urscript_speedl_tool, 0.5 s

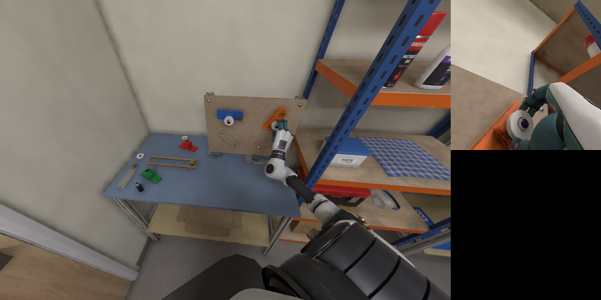R 252 409 622, 11 0 99, 25 -97 -2, 39, tips 15 18 124, 24 73 125, 6 72 125, -10 44 55, -22 42 50. Base. Head -30 42. Camera 1544, 0 67 74, 100 0 0

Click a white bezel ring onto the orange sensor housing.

speedl(in_tool([0.001, 0.002, 0.016, 0.00, 0.00, 0.00]), a=5)
rq_move(191)
set_thumb([0.002, 0.010, -0.006])
set_index([-0.001, -0.005, -0.003])
set_middle([0.000, -0.006, -0.002])
set_ring([0.000, 0.000, 0.000])
set_little([0.000, 0.000, 0.000])
set_base([0.000, 0.000, 0.000])
set_head([0.00, 0.00])
